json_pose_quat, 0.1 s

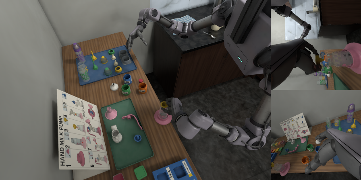R 552 -277 1073, -13 81 -57, 98 2 -19, 96, tips 15 -12 123, 26 105 124, 5 106 125, -16 106 122, -40 102 103. L 442 128 963, 64 -55 -54, 53 82 -21, 17, tips 15 -24 124, 22 -68 126, 5 -45 63, -12 -43 55, -28 -40 50. Base. Camera 593 592 1733, 0 -61 -79, -99 9 -7
{"right": {"position": [0.552, -0.277, 1.073], "rotation": [0.386, -0.650, -0.601, -0.259], "gripper": 0.096, "thumb": [0.015, -0.012, 0.123], "index": [0.026, 0.105, 0.124], "middle": [0.005, 0.106, 0.125], "ring": [-0.016, 0.106, 0.122], "little": [-0.040, 0.102, 0.103]}, "left": {"position": [0.442, 0.128, 0.963], "rotation": [0.427, 0.199, 0.854, -0.223], "gripper": 0.017, "thumb": [0.015, -0.024, 0.124], "index": [0.022, -0.068, 0.126], "middle": [0.005, -0.045, 0.063], "ring": [-0.012, -0.043, 0.055], "little": [-0.028, -0.040, 0.050]}, "base": [0.000, 0.000, 0.000]}

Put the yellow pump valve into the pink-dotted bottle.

{"left": {"position": [0.442, 0.129, 0.962], "rotation": [0.424, 0.198, 0.855, -0.224], "gripper": 0.002, "thumb": [0.017, -0.035, 0.122], "index": [0.021, -0.057, 0.122]}}
